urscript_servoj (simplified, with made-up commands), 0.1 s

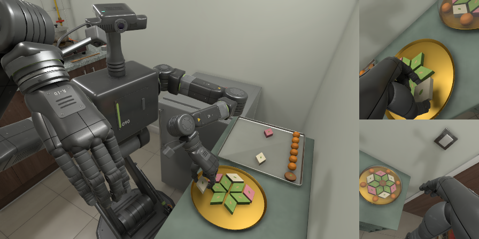R joints 121 55 -59 94 -94 113 -144, 424 -322 398, 0 0 -100, 100 0 0, 96, tips 15 -12 123, 21 106 124, 4 106 125, -13 107 122, -28 104 102. L joints 86 18 -84 118 50 -106 102, 420 8 54, 0 0 -100, -98 -18 0, 20, tips 15 -21 125, 15 -69 126, 7 -44 66, -10 -42 59, -22 -40 54. Torso joints 277. Base. Camera 669 -420 655, -53 63 -57, 76 66 2
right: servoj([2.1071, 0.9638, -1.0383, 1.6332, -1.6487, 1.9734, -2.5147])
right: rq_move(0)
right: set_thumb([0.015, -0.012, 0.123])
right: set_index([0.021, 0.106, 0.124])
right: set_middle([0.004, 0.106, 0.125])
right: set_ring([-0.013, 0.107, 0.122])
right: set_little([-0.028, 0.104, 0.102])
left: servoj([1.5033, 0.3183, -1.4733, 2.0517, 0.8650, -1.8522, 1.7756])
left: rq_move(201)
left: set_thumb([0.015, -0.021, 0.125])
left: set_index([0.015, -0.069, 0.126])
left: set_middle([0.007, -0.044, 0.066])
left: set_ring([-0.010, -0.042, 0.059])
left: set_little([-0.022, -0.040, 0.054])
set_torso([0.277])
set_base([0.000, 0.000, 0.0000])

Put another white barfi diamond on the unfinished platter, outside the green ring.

left: servoj([1.5147, 0.3180, -1.5508, 2.0442, 0.8467, -1.8038, 1.8328])
left: rq_move(242)
left: set_thumb([0.015, -0.029, 0.124])
left: set_index([0.016, -0.061, 0.124])
left: set_middle([0.007, -0.045, 0.066])
left: set_little([-0.021, -0.040, 0.054])
set_base([0.000, 0.000, -0.0001])
